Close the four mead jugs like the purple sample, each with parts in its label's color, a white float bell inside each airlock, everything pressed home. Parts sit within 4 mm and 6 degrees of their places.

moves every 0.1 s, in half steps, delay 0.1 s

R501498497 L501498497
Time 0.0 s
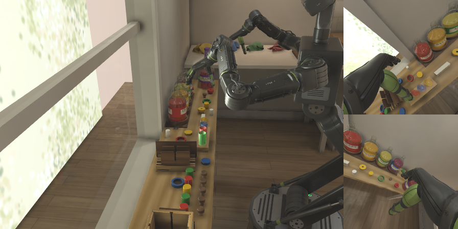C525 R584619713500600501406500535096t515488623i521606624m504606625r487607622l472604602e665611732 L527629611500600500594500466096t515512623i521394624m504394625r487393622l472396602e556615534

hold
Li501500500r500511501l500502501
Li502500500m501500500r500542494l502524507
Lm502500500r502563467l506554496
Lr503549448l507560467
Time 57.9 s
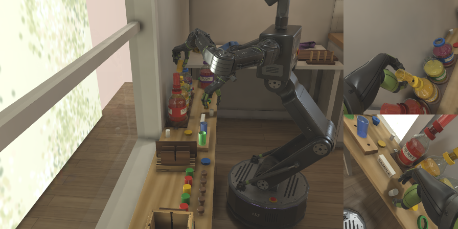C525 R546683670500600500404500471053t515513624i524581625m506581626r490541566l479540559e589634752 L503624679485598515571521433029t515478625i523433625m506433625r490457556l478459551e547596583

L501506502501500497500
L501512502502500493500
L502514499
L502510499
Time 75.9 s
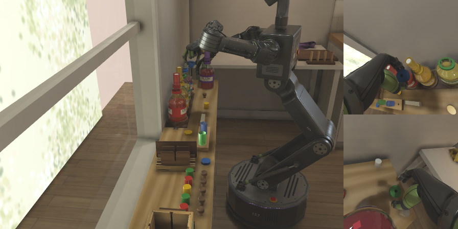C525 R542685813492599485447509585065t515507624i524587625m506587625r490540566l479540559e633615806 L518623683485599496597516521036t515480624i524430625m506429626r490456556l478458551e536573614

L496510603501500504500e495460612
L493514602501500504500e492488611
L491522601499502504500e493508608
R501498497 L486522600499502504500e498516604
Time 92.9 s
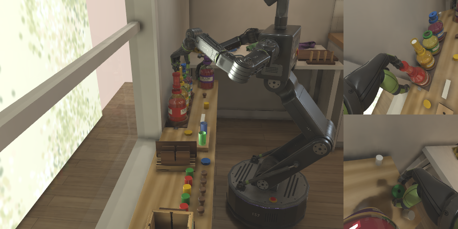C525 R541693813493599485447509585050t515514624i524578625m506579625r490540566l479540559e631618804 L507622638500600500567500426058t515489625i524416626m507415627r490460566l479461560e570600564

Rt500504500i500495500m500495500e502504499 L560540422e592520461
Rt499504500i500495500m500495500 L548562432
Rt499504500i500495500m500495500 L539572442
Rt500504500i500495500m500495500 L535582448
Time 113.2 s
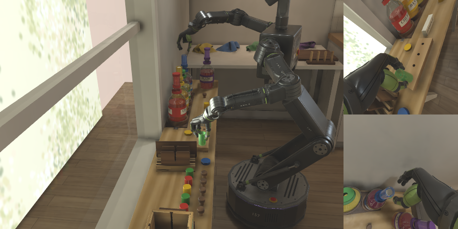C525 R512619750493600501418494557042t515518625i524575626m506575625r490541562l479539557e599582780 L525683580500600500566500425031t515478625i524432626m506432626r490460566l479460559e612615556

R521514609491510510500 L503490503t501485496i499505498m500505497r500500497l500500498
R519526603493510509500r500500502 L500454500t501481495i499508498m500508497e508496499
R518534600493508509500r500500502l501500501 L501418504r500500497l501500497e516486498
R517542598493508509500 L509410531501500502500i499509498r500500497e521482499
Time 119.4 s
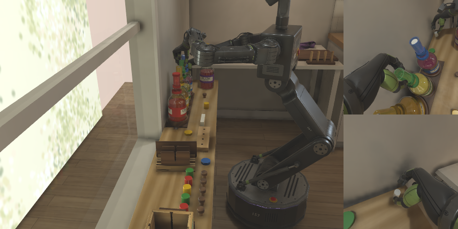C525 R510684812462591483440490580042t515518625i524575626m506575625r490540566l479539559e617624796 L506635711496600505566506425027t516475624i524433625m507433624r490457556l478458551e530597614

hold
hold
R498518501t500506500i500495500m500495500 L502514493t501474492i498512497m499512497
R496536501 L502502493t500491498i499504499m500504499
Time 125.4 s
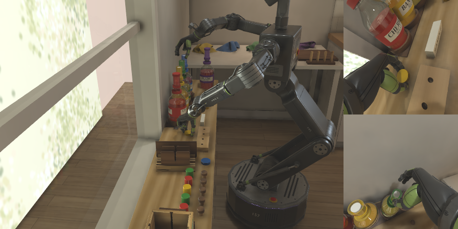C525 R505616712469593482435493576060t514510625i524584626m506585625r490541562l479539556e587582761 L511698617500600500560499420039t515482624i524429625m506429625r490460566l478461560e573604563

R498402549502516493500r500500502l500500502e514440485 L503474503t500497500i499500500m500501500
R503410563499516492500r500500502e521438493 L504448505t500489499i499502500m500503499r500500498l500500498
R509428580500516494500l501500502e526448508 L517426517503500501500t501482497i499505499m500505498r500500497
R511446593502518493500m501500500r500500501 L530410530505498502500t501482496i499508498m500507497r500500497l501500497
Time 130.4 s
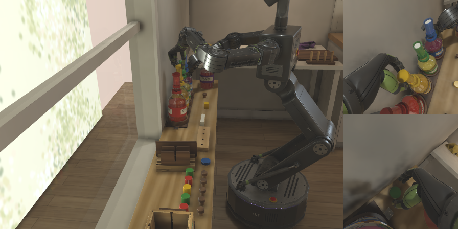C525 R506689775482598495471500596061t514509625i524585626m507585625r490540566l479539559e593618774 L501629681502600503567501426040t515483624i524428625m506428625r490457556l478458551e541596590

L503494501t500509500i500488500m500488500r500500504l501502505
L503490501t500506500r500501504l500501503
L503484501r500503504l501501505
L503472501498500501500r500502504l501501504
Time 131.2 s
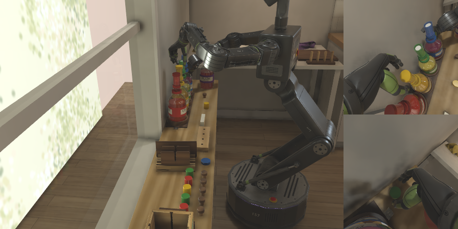C525 R506689775482598495471500596061t514509625i524585626m507585625r490540566l479539559e593618774 L504623678502600502567500426062t515492624i524415625m506415625r490460565l479461559e544594587

L521510482
L509518497498500501500
L503526501
L503538501
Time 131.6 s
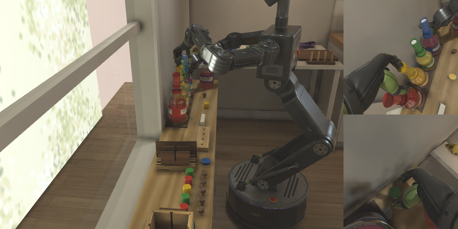C525 R506689775482598495471500596061t514509625i524585626m507585625r490540566l479539559e593618774 L508626674500600501567501426061t515492624i524415625m506416625r490460566l479461559e546596584

L504554499i499500500
L505554496m501499502
L503550497i500498501m501497502
Lm501497503
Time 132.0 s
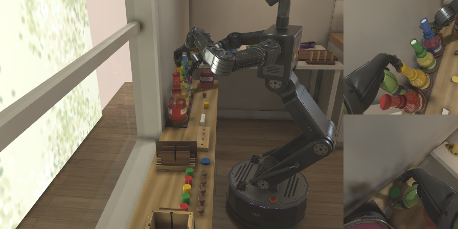C525 R507688774481598495471500596061t514509625i524585626m507585625r490540566l479539559e593618774 L508627675495600505567507426060t515492624i524416624m505417623r490460566l479461559e547597582

Li499499502m502496503
R497504503t501504500i500495500m500495500 L502540499i499498502
R494520502 L502506499m502495504
R494536502t500504500i500495500m500495500 L504468492i499498501m502495503e487480517
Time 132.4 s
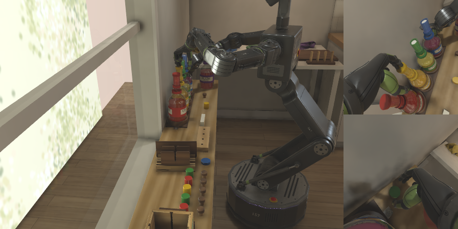C525 R507689774481598495471500596057t515511625i524582626m507582625r490540566l479539559e592619773 L508627674496600505567507426061t515492624i524415626m506416625r490460566l479461559e547597583

R496536501t500504500i500495500m500495500 L511452460491504493500e514480487
R503520501i500495500m500495500 L523454420497506497500i500501499m500501499
R508506497t500504500i500495500m500495500 L533478395499508498500m499503498
R508498497t500504500i500494500m500495500 L534496391500508500500
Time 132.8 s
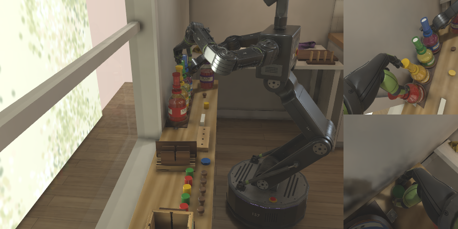C525 R505696775482598495471500596047t515515625i524577626m507577625r490540566l479539559e592622771 L509620665500600500565500424063t515492624i523415626m508413627r490460566l479461559e551595578

Rt500504500i500494500m500495500 L529512395500508500500
Rt500505500i500494500m500495500 L523522397500508500500
Rt500500499i500499500m500495500 L522530399497508499500
Rt500502500i500498500m499500500 L524534400497508499500
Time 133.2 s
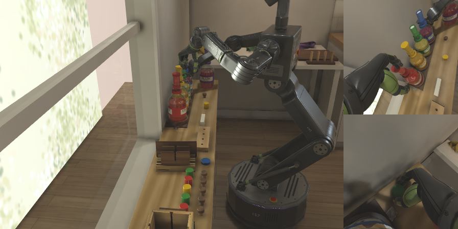C525 R506696775482598495471500596038t515518625i524570626m507570625r490540566l479539559e592622771 L515623638500600501560501420062t515492624i523415625m507415625r490460566l479461559e575602561

Rt500510499i499495499m499498499r500500499 L524536400500506500500
R503494501t501517497i499492498m500495498r500500497l500500497 L524540400500506500500e582524480
R503474501t501519496i499490498m500492498 L523544403498508501500
R501448502r500500497 L521546404498508501500
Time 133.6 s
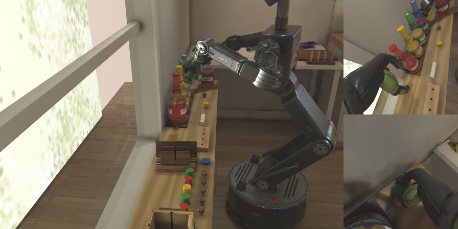C525 R506696775482598495471500596036t515519625i524570626m506570625r490540564l479539558e592622771 L519631619500600500556500417062t515492624i523415625m507415625r490460566l479461559e590606557

R503420503500496500500t501518496i498489497m500491497r500500497l501501498 L522550405500508500500
R508400506501492502500l501501498 L522552405500508500500
R510390505503492501500r500500497l501501498 L521554408498506501500
R510390503503492501500t502519496l500500498 L520556411499506503500e530518502
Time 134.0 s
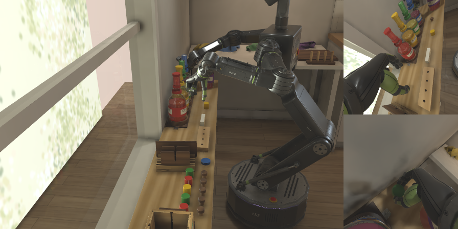C525 R507677775481598495468499595035t515520624i524569626m506569625r490540561l479540555e595609779 L524644595500600500551500414062t515492624i523415625m507415625r490460566l479461559e606609555

R507390502503492501500r500501497l500500498 L518560411499508503500e522522503
R509392501503492501500 L516562412498508501500
R508390499501492502500r500501498l500501498 L515566414498508501500
R508390497501492502500 L515568416498508501500
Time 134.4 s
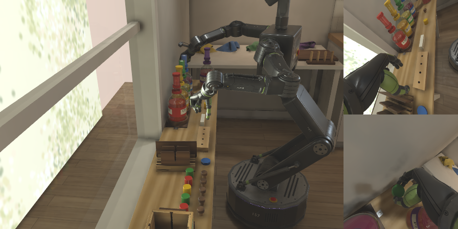C525 R508656775480598496463496593035t515519624i524569625m506569625r490541558l479540552e598599783 L526656577500600500547500412062t515492624i523415625m507415625r490460566l479461559e609613556

R509392495503492501500 L513572421498508501500
R508390493503492501500t501519496r500502499 L508578427498508501500
R507390491503492501500 L505586435498506501500
R508390487503492501500 L500588445498506501500
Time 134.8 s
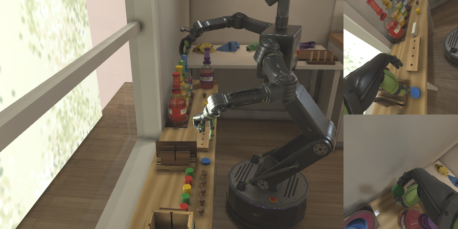C525 R510629774479598496457494590035t515519624i524569625m506569625r490542556l478541551e602584785 L529675558500600501541500409062t515492624i523415625m507415625r490460566l479461559e604617556

R507392485503492501500 L496576463498506501500
R507400485501492502500 L494556483498506501500
R505438490 L496530495
R504480499
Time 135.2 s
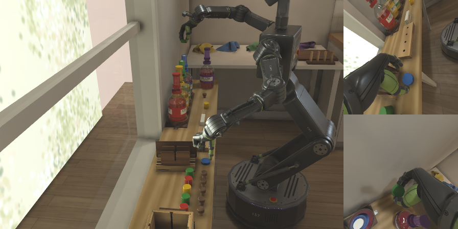C525 R511607770478597496451493587035t515519624i524569625m506569625r490543556l478541551e603575782 L527690551500600500537500407062t515492624i523415625m507415625r490460566l479461559e596620558

R503498501500500500500
hold
R502492499
R504454488503496501500
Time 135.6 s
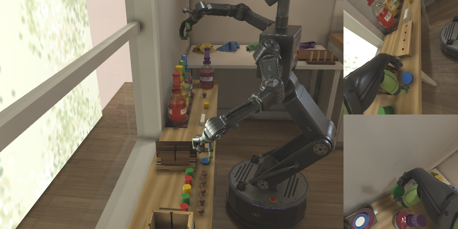C525 R511606770479598496451493587035t515519624i524569625m506569625r490543556l478541551e603575782 L527690551500600500537500407062t515492624i523415625m507415625r490460566l479461559e596620558

R507412476503494501500
R508394470503492501500
R509396465503492501500
R508398461503492503500
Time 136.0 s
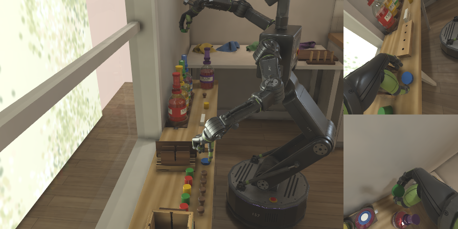C525 R512588764478598497447491584035t515519624i524569625m506569625r490543556l478541551e603565775 L527691550500600500537500407062t515492624i523415625m507415625r490460566l479461559e596620558

R507400453501492504500
R506406445501492502500
R506412439503492501500
R505420428503492503500
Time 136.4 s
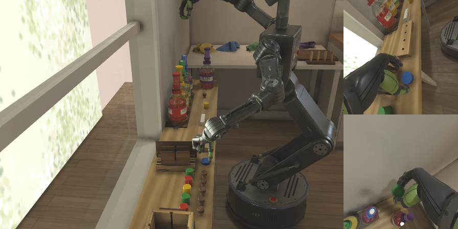C525 R513567753477597497442489581035t515519624i524569625m506569625r490543556l478541551e601555762 L527690551500600500537500407062t515492624i523415625m507415625r490460566l479461559e596620558

R504430420503492503500
R502450410503492501500e496470410
R502472402503492503500e496480415
R499504401503492503500e491496438
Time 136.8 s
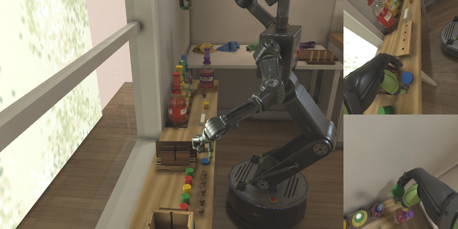C525 R513554734476597497437487577035t515519624i524569625m506569625r490543556l478541551e600549744 L527690550500600500537500407062t515492624i523415625m507415625r490460566l479461559e596620558

R496534404501492502500
R495560419501492502500
R494580434501492502500
R492592452501492502500
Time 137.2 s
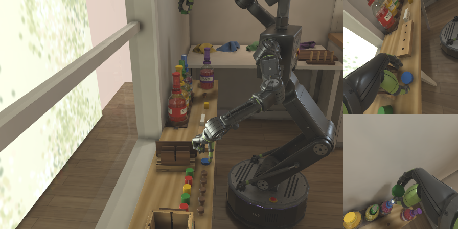C525 R511564713475597498433484573035t515519624i524569625m506569625r490543556l478541551e597552741 L527691550500600500537500407062t515492624i523415625m507415625r490460566l479461559e596620558

R494600466501492502500
R495604479503492501500
R493606487503490501500e474546524
R493606498501490502500e475552530
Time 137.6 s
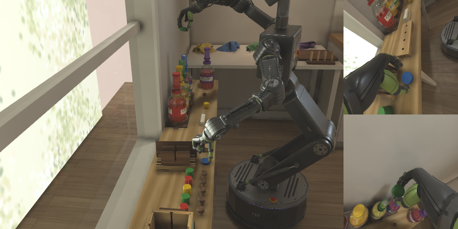C525 R509583707473596498430482569035t515519624i524569625m506569625r490543556l478541551e593557745 L527690550500600500537500407062t515492624i523415625m507415625r490460566l479461559e596620558

R494606506500492500500
R496606514502492499500
R496602518503492501500e478568533
R496584518501494502500e479572531
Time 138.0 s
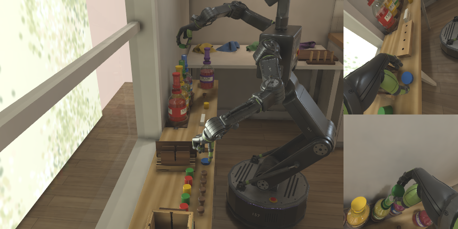C525 R507610708473596498425480563035t515519624i524569625m506569625r490543556l478541551e588572754 L527690551500600500537500407062t515492624i523415625m507415625r490460566l479461559e596620558

R497562516501496502500e488550519
R501530510e494524508
R503508503500498500500
hold
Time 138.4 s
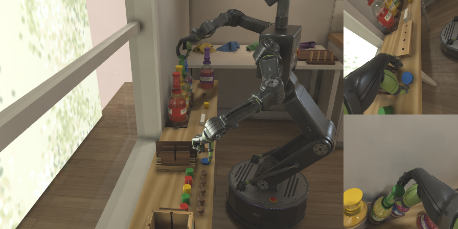C525 R506621710472596498423479561035t515519624i524569625m506569625r490543556l478541551e587579758 L527690551500600500537500407062t515492624i523415625m507415625r490460566l479461559e596620558

hold
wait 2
R501496504 L503498503
hold
hold
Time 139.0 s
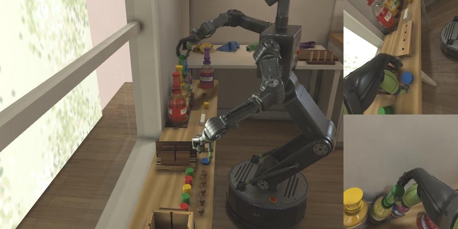C525 R506621710472596497423479560035t515519624i524569625m506569625r490543556l478541551e587579758 L527691551500600500537500407062t515492624i523415625m507415625r490460566l479461559e596620558

hold
R504504501501500502500 L501496504
R504510501503500503500e495516498
R505514502
R503512501
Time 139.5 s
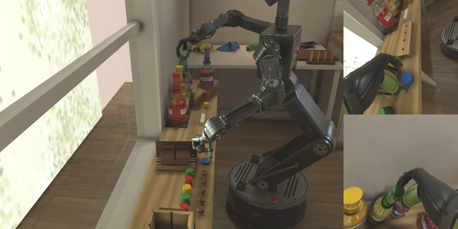C525 R506622711471596499423477560035t515519624i524569625m506569625r490543556l478541551e586582759 L527691551500600500537500407062t515492624i523415625m507415625r490460566l479461559e596620558

R496506506
R491502510497500497500
R493500509490500489500
R496500508485500480500
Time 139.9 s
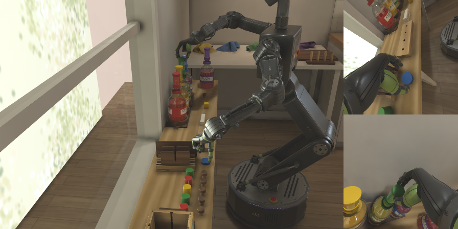C525 R505624711473596497423480561035t515519624i524569625m506569625r490543556l478541551e586583759 L527691551500600500537500407062t515492624i523415625m507415625r490460566l479461559e596620558

R499504504485500480500
R503506501486500484500
R502504499
hold
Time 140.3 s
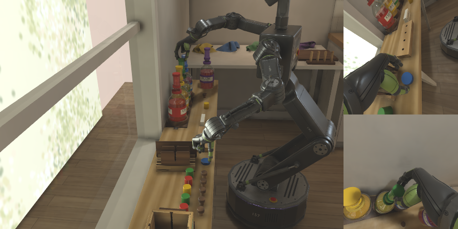C525 R505626712486598486421498562035t515519624i524569625m506569625r490543556l478541551e585585759 L527691551500600500537500407062t515492624i523415625m507415625r490460566l479461559e596620558

R503498501500500500500
hold
hold
R503500501t501514497i499492498m500494498
R503504501t500505500i500497500m500498500
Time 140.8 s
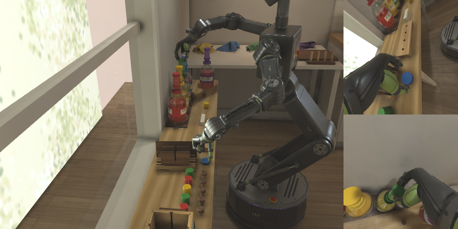C525 R505626712486598486421498562035t515519624i524569625m506569625r490543556l478541551e585585759 L527691551500600500537500407062t515492624i523415625m507415625r490460566l479461559e596620558

R503506501t500499500i500501500m500501500
R503504501t500497500i500503500m500503500
Rt500496500i500505500m500505500
R503496501t500491500i500513500m500512500r500498504l500500503
